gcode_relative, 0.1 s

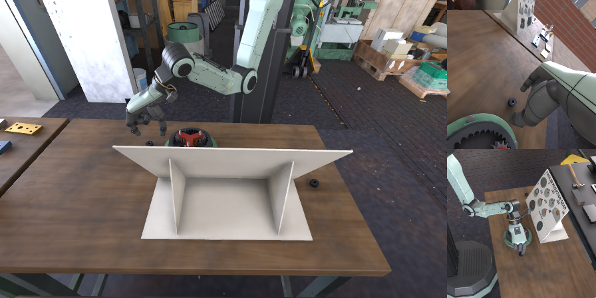R 471 -374 68, -1 1 -100, 14 -99 -1, 41, tips 20 13 149, 20 94 150, 8 53 89, -14 49 79. Base. Camera 1006 -88 511, -74 -5 -68, -9 99 4

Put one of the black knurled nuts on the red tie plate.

G91 G1 X-0.1 Y-2.5 Z-1.6 A0.0 B0.0 C0.0 S27.2
M100 (thumb) 0.0 2.8 0.0
